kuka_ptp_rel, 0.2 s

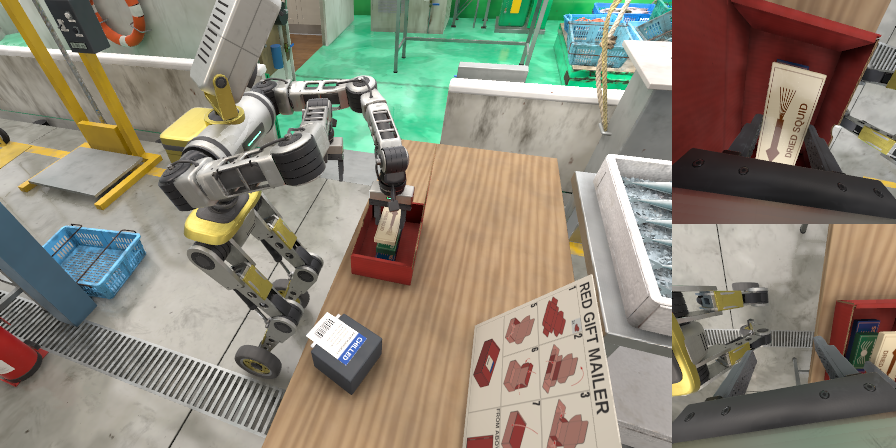R joints 109 0 -95 108 -73 80 4, 272 76 172, 0 0 -100, 98 21 0, 80. L joints 95 9 -101 75 -82 82 -25, 483 -3 104, 0 0 -100, -100 1 0, 57. Torso joints 375. Base. Camera 590 -731 811, -25 67 -70, 96 29 -6

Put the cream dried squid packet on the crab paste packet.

R: PTP_REL {A1 0.02, A2 -0.03, A3 0.00, A4 0.04, A5 -0.02, A6 -0.02, A7 0.07}
L: PTP_REL {A1 -2.65, A2 -0.22, A3 -1.48, A4 -0.39, A5 -1.97, A6 -2.51, A7 0.08}
L: GRIP(54.6)
